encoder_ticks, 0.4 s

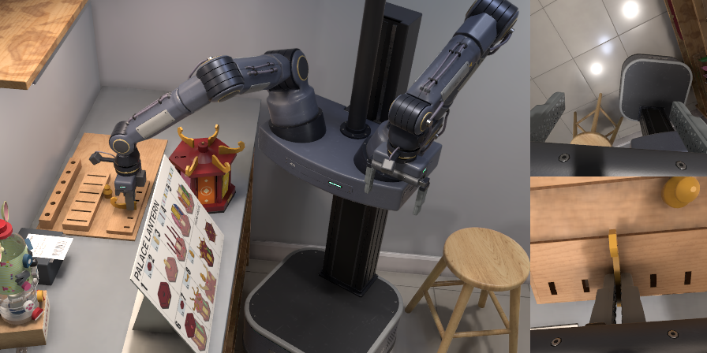R joints -11 72 -65 84 57 51 0, 502 -389 37, 0 0 -100, -86 -51 0, 5. L joints 2 -1 0 114 -22 67 7, 344 284 310, 0 0 -100, 0 -100 0, 110. Torso joints 586. Base. Camera 1508 696 1292, -66 -43 -62, -58 82 5
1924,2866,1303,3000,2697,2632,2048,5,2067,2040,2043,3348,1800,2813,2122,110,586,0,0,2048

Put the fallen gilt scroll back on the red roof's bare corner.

1865,2797,1247,3032,2648,2688,2059,0,2067,2039,2043,3347,1800,2815,2122,110,585,0,0,2048
